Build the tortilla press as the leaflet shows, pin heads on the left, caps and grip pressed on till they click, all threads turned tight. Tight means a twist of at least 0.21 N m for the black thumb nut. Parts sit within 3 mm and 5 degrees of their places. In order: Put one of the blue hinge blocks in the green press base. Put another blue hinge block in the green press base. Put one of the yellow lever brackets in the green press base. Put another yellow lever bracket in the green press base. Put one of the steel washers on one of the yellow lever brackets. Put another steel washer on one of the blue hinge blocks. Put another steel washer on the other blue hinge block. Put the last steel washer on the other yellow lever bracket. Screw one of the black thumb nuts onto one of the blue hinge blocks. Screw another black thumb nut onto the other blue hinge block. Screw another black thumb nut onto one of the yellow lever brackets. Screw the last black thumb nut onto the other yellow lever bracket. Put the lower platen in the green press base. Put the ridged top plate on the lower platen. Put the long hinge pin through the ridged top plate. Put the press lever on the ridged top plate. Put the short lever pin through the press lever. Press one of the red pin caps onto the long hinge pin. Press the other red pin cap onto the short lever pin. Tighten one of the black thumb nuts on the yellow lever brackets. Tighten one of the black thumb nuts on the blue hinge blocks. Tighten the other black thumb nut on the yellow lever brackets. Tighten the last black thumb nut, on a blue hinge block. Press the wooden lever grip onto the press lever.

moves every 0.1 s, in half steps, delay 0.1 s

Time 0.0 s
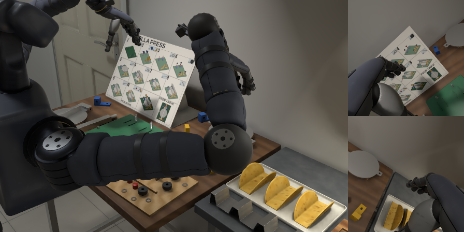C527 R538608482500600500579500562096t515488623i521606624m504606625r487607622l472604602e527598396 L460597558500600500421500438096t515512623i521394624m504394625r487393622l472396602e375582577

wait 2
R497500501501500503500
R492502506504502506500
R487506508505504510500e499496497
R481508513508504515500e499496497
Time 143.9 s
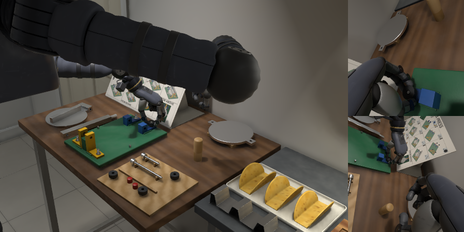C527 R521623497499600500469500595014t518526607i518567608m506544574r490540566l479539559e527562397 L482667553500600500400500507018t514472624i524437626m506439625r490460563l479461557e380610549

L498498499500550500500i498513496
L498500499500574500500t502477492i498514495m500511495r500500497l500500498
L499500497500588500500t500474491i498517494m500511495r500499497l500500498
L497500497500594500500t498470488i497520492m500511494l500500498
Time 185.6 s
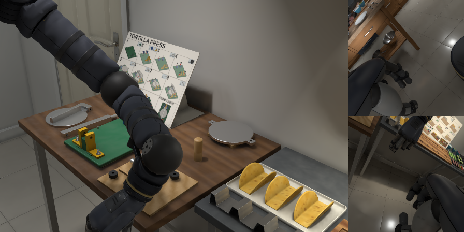C527 R424623334500600501590500544014t518526607i518567608m506544574r490540566l479539559e325562315 L473645383500600500590500543031t516477625i524430625m507430625r490460566l478461559e470597463

B500501520
B500501528
L503500503 B500501534
R501500503 B500501541
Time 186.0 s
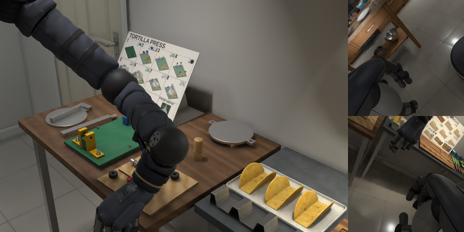C527 R431623338500600501587500549014t518526607i518567608m506544574r490540566l479539559e332562314 L477645390500600500587500549031t516477625i524430625m507430625r490460566l478461559e469597469

B500501546
R501500503 B500501552
B500501558
L499500502 B500501563
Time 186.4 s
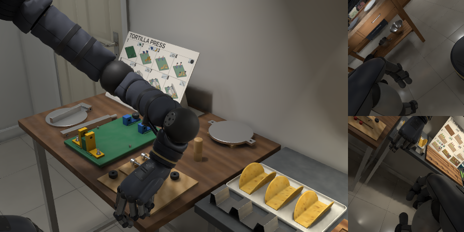C527 R446623350500600501579500561014t518526607i518567608m506544574r490540566l479539559e351562311 L484646408500600500579500561031t516477625i524430625m507430625r490460566l478461559e465597484

B499501567
R501498503 B499501572
B499501576
L499498502 B500501579
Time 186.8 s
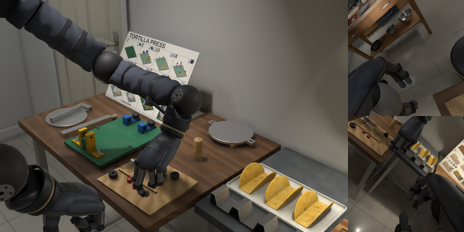C527 R465623371500600501565500576014t518526607i518567608m506544574r490540566l478539559e378562313 L490646435500600500565500576031t516477625i524430625m507430625r490460566l478461559e456597504

B499501581
L499500502 B499501583
B499501584
R497500501 B499501585
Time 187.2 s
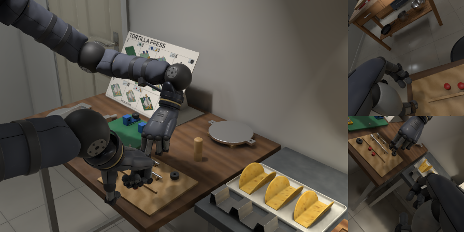C527 R481623399500600501544500590014t518526607i518567608m506544574r490540566l479539559e410562322 L489646468500600500545500590031t516477625i524430625m507430625r490460566l478461559e440597527

B499501585
B499501585
B499501584
B499502582
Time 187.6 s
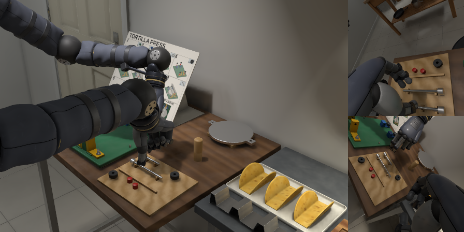C527 R489623432500600500520500598014t518526607i518567608m506544574r490540566l478539559e441562340 L480646501500600500520500598031t516477625i524430625m507430625r490460566l478461559e417597545

B499502579
B498502576
B498502573
B498502570
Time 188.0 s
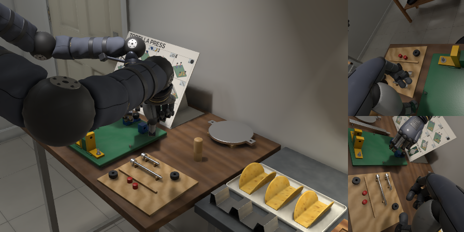C527 R489623463499600500497500600014t518526607i518567608m506544574r490540566l478539559e464562362 L464646528500600499497501600031t516477625i524430625m507430625r490460566l478461559e393597556

B499502565
B498502559
B498502553
B498502548
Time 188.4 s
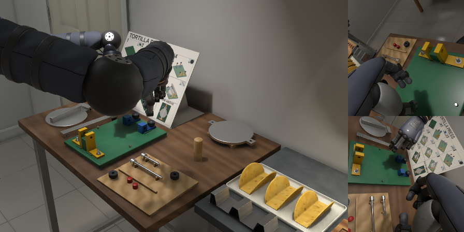C527 R484623488499600500478500598014t518526607i518567608m506544574r490540566l478539559e479562385 L447646547500600499478501598031t516477625i524430625m507430625r490460566l478461559e370597561

R499498496 L501498496 B499502543
B499502536
B499502529
B499502522
